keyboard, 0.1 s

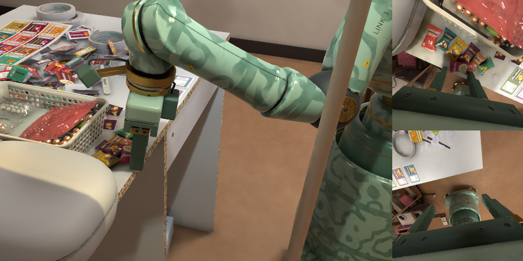R 113 228 1055, 0 100 0, 29 0 96, 110. L -73 415 610, -14 99 9, 3 -9 100, 48. Camera 429, 2 52 85, 100 -4 0

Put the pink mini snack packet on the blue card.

-
